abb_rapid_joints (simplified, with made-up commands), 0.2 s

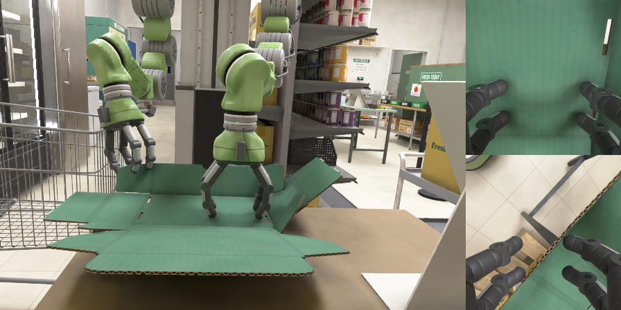R joints 7 -27 64 73 58 -123 -8, 478 -185 54, 20 24 -95, 65 69 31, 40, tips 18 -28 146, 18 28 147, -18 28 147, -18 -28 147. L joints -17 33 25 35 37 -113 -37, 617 33 18, 1 0 -100, 2 100 0, 71, tips 19 44 146, 18 -44 146, -18 -43 146, -18 43 147. Torso joints 684. Base. Camera 1224 -35 253, -97 9 -21, 8 100 5
T_ROB_R: MoveAbsJ [7.4,-27.3,63.5,73.3,58.0,-123.3,-7.7], v10, fine, tool0;
T_ROB_R: g_MoveTo 40.0;
T_ROB_R: Set_thumb [18.4,-28.1,146.5];
T_ROB_R: Set_index [18.4,27.9,146.5];
T_ROB_R: Set_middle [-18.4,27.8,146.5];
T_ROB_R: Set_ring [-18.4,-27.9,146.6];
T_ROB_L: MoveAbsJ [-17.1,33.1,24.9,34.8,36.9,-112.9,-37.3], v10, fine, tool0;
T_ROB_L: g_MoveTo 71.1;
T_ROB_L: Set_thumb [18.8,43.6,146.5];
T_ROB_L: Set_index [18.4,-43.5,146.4];
T_ROB_L: Set_middle [-18.4,-43.2,146.5];
T_ROB_L: Set_ring [-18.4,43.1,146.7];
Set_torso [683.6];
Set_base [0.0,0.0,0.0];

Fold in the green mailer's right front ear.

T_ROB_R: MoveAbsJ [7.5,-21.2,61.7,68.4,57.2,-122.1,-8.7], v150, fine, tool0;
T_ROB_R: g_MoveTo 39.9;
T_ROB_R: Set_thumb [18.4,-28.4,146.6];
T_ROB_R: Set_index [18.4,28.4,146.4];
T_ROB_R: Set_middle [-18.4,28.3,146.4];
T_ROB_R: Set_ring [-18.4,-28.2,146.5];
T_ROB_L: MoveAbsJ [-16.9,33.6,23.7,34.3,36.6,-111.7,-37.9], v30, fine, tool0;
T_ROB_L: g_MoveTo 75.9;
T_ROB_L: Set_thumb [18.8,43.7,146.4];
T_ROB_L: Set_index [18.4,-49.0,146.6];
T_ROB_L: Set_middle [-18.4,-42.9,146.5];
T_ROB_L: Set_ring [-18.4,49.7,147.5];
Set_base [0.1,0.0,0.0];
